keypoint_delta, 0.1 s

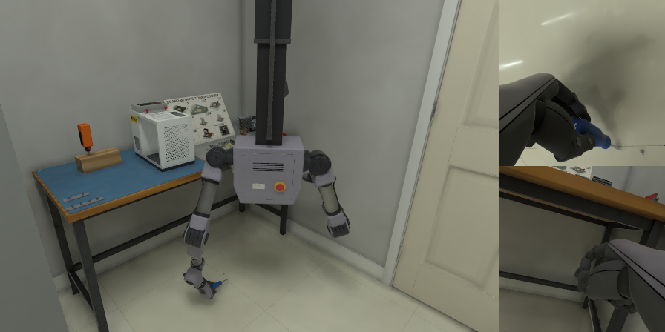R 246 800 1644, -59 79 16, -42 -47 78, 0, tips 33 78 95, 26 110 121, 5 40 64, -11 38 58, -27 36 55. L -197 1283 1322, 44 41 80, -4 -88 47, 18, tips 15 -28 124, 22 -59 126, 5 -63 125, -12 -43 56, -28 -40 51. Base. Camera 1353, 0 38 92, 100 -1 0

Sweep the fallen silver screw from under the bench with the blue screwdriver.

R500500500t500500500i500500500m500500500r500500500l500499501 L500500499502512493501486507t505466486i498518493m500517492r500500500l500500500
